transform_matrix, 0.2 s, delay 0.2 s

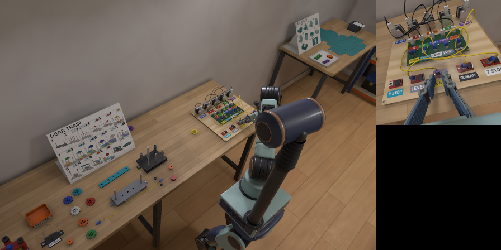R 464 -464 50, 59 4 -81, 6 -100 -1, 21. Base. Camera -278 822 1384, 49 -51 -71, -64 -76 9
matrix: 0.805 0.061 0.590 0.464 0.045 -0.998 0.042 -0.464 0.591 -0.007 -0.807 0.050; gripper: 0.021
base: 0.000 0.000 0.000

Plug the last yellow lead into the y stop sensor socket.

matrix: 0.805 0.060 0.590 0.428 0.044 -0.998 0.041 -0.467 0.591 -0.007 -0.806 0.085; gripper: 0.032
